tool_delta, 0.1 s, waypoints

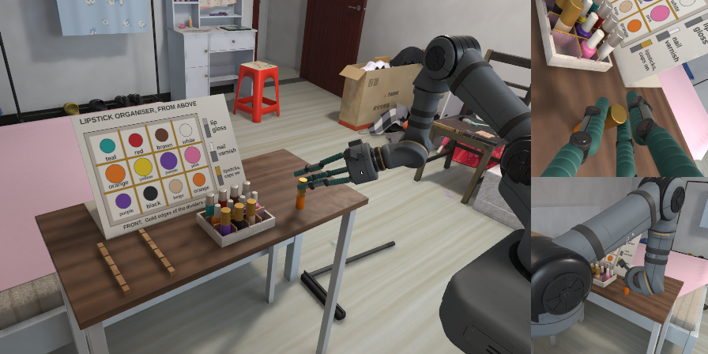R 134 523 939, -87 45 20, -44 -89 11, 27. Base. Camera 1375, 3 48 87, 100 -6 0

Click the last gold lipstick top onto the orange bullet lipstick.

R499500501501499500494 B500500500
